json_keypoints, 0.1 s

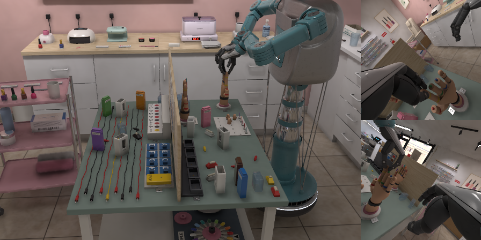R 385 -196 206, 28 36 -89, 84 36 41, 58, tips 15 10 124, 21 83 125, 4 83 125. L 403 21 230, 4 0 -100, -96 28 -4, 6, tips 15 -35 124, 21 -55 125, 4 -58 126. Base. Camera 764 1960 921, -5 -89 -45, -100 5 0
{"right": {"points": [351.7, -239.1, 313.2, 352.2, -209.9, 190.4, 418.1, -181.8, 222.4], "thumb": [14.8, 10.0, 124.2], "index": [21.2, 83.3, 125.5], "middle": [3.6, 83.5, 125.2]}, "left": {"points": [398.2, 21.4, 350.0, 390.8, 24.8, 229.6, 416.2, 17.4, 230.7], "thumb": [15.1, -35.0, 123.9], "index": [21.3, -55.1, 125.5], "middle": [3.9, -57.7, 125.6]}, "base": [0.0, 0.0, 0.000]}

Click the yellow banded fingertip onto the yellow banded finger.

{"right": {"points": [351.5, -239.0, 313.5, 352.1, -209.8, 190.7, 417.9, -181.7, 222.7], "thumb": [14.8, 10.1, 124.2], "index": [21.2, 83.1, 125.5], "middle": [3.6, 82.8, 125.2]}, "left": {"points": [398.2, 23.9, 359.9, 388.7, 28.0, 239.3, 418.0, 19.4, 240.6], "thumb": [15.1, -32.5, 123.9], "index": [21.3, -57.7, 125.5], "middle": [3.9, -60.3, 125.6]}, "base": [-0.1, 0.0, 0.000]}
